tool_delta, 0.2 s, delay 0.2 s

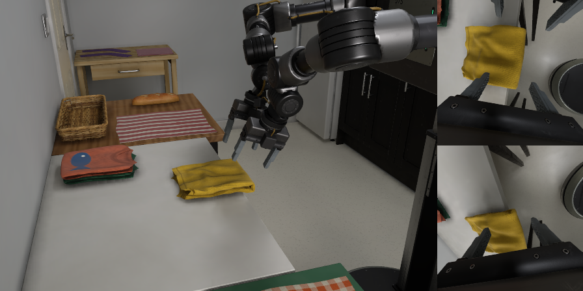R 58 489 1150, -32 94 -12, 92 34 18, 86. L 82 488 1023, -37 90 21, 92 34 18, 86. Base. Camera 574, -1 40 92, 100 2 0

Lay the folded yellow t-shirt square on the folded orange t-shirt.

R501506501508498498497 L498508500509497501497 B500500500
